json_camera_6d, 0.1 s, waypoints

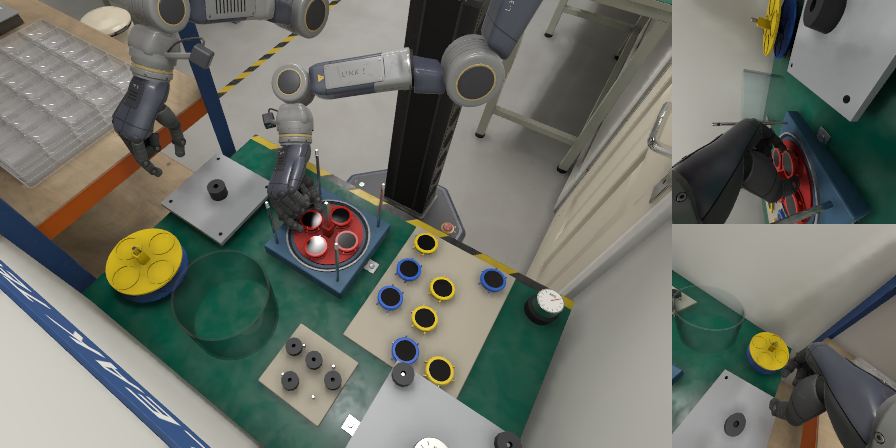R -288 -109 695, 9 58 81, -56 70 -44, 22, tips 15 21 124, 15 72 126, 7 44 74, -10 40 66, -21 39 59. L -53 -14 773, 49 75 44, 64 -65 41, 25, tips 15 -19 125, 15 -74 126, 6 -45 64, -10 -43 57, -22 -42 52. Base. Camera 691, -2 -54 -84
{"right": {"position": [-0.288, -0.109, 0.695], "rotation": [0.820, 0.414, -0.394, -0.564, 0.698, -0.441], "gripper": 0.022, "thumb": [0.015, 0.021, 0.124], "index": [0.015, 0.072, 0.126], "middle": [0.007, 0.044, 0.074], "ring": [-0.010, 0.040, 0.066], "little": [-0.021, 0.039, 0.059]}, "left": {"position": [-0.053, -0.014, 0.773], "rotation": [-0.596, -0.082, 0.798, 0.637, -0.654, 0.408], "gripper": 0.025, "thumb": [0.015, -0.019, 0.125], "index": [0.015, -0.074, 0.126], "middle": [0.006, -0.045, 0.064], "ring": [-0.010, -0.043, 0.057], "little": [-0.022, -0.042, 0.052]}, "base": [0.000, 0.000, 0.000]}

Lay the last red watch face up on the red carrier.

{"right": {"position": [-0.288, -0.110, 0.694], "rotation": [0.818, 0.411, -0.402, -0.566, 0.698, -0.439], "gripper": 0.022, "thumb": [0.015, 0.022, 0.124], "index": [0.016, 0.073, 0.125], "middle": [0.007, 0.044, 0.074], "ring": [-0.010, 0.040, 0.066], "little": [-0.021, 0.040, 0.059]}, "left": {"position": [-0.053, -0.014, 0.774], "rotation": [-0.592, -0.087, 0.801, 0.644, -0.648, 0.405], "gripper": 0.010, "thumb": [0.015, -0.028, 0.123], "index": [0.016, -0.065, 0.125], "middle": [0.006, -0.045, 0.064], "ring": [-0.010, -0.043, 0.057], "little": [-0.021, -0.041, 0.051]}, "base": [0.000, 0.000, 0.000]}
